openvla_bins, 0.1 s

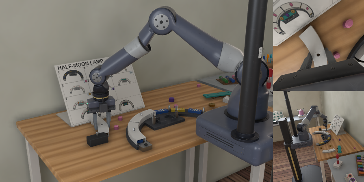R -145 146 1423, 1 95 33, 94 -12 32, 43. Base. Camera 612, -1 -95 -32

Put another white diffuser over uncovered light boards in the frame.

128 125 127 128 128 128 92 128 128 128
